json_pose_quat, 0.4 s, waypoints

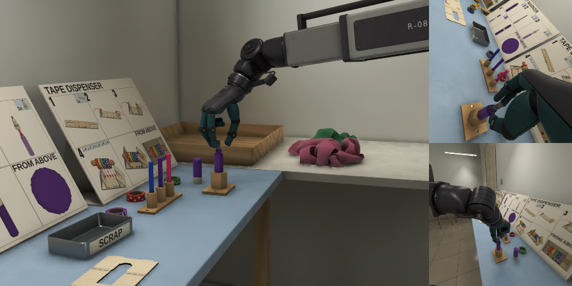R 633 -257 924, 0 -1 -100, 85 53 0, 24, tips 15 28 122, 24 67 123, 6 67 123, -8 31 78, -18 32 70. Base. Camera 516 857 1117, 12 -98 -17, -99 -12 -1
{"arm": {"position": [0.633, -0.257, 0.924], "rotation": [0.002, 0.486, 0.874, -0.004], "gripper": 0.024, "thumb": [0.015, 0.028, 0.122], "index": [0.024, 0.067, 0.123], "middle": [0.006, 0.067, 0.123], "ring": [-0.008, 0.031, 0.078], "little": [-0.018, 0.032, 0.070]}, "base": [0.000, 0.000, 0.000]}

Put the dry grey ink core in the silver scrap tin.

{"arm": {"position": [0.634, -0.257, 0.924], "rotation": [0.001, 0.487, 0.874, -0.001], "gripper": 0.017, "thumb": [0.015, 0.032, 0.122], "index": [0.024, 0.064, 0.123], "middle": [0.006, 0.063, 0.123]}}
